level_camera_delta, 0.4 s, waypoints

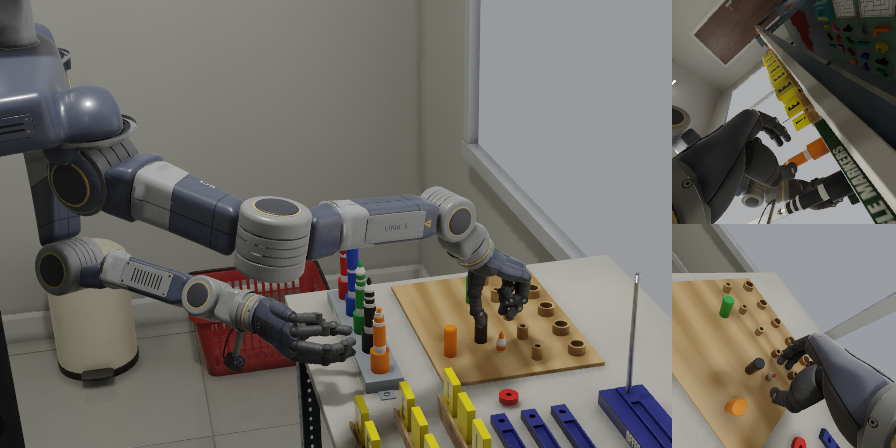R 217 837 1506, -1 100 0, 83 1 56, 37, tips 15 21 124, 24 73 126, 6 73 125, -10 40 66, -21 39 59. L -18 832 1436, 100 5 8, -8 0 100, 33, tips 15 -23 124, 24 -70 125, 6 -71 125, -10 -40 66, -21 -40 59. Base. Camera 905, -2 41 91, 100 4 0

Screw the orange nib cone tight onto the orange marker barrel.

R512515501500495499499t500500500i500500500r500500500l500499499 L500500500500500500500t500500500i500500500l500500500 B500500500
